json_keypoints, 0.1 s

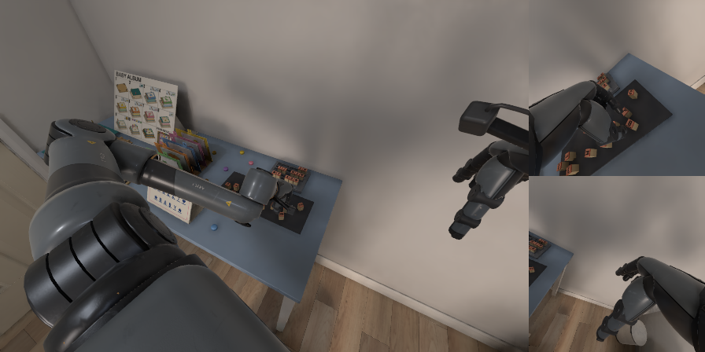R 440 -53 382, 0 0 -100, 100 0 0, 96, tips 17 -13 122, 29 106 123, 6 107 125, -18 107 121. L 449 271 71, -1 1 -100, -99 -15 1, 11, tips 17 -27 123, 25 -66 124, 6 -44 74, -13 -40 67. Camera 111 53 621, 53 45 -72, 65 -76 0
{"right": {"points": [440.4, -52.5, 502.0, 382.3, -52.6, 382.0, 498.3, -52.5, 382.0], "thumb": [16.8, -12.7, 121.9], "index": [29.1, 106.0, 123.5], "middle": [5.6, 107.0, 124.6], "ring": [-18.0, 106.8, 121.1]}, "left": {"points": [449.8, 269.5, 190.5, 433.1, 268.4, 70.7, 463.9, 273.2, 70.4], "thumb": [16.7, -26.9, 123.1], "index": [25.2, -65.7, 124.4], "middle": [5.6, -43.6, 74.4], "ring": [-13.1, -40.3, 66.7]}}

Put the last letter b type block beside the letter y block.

{"right": {"points": [440.6, -52.7, 502.0, 382.5, -52.8, 382.0, 498.5, -52.8, 382.0]}, "left": {"points": [450.9, 271.0, 191.0, 434.3, 274.2, 71.1, 465.0, 268.1, 70.8], "thumb": [16.8, -26.8, 123.2], "index": [24.9, -65.8, 124.4], "middle": [5.6, -43.6, 74.5], "ring": [-13.1, -40.3, 66.8]}}
